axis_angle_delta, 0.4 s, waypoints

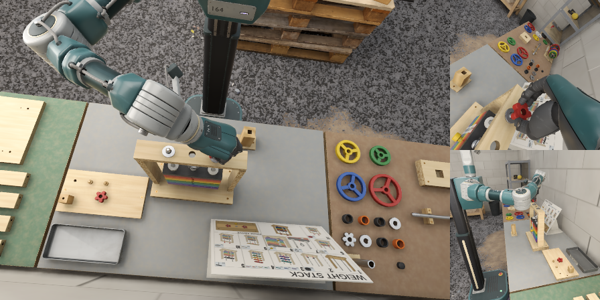R 517 20 386, 6 4 -100, -10 99 3, 25, tips 15 27 124, 23 64 125, 6 71 125, -10 43 56, -22 42 51. Base. Camera 719 -1 933, -35 7 -93, -8 99 10

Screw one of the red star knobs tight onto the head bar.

position: 0.0 0.0 -0.4; rotation: 0.63 -0.30 0.71 0.2; gripper: 1.0; thumb: 0.0 1.7 -0.5; index: -0.1 -0.4 -0.1; middle: 0.0 -1.4 -0.5; ring: 0.0 0.0 0.0; little: 0.1 -0.1 0.1
base: 0.0 0.0 0.0
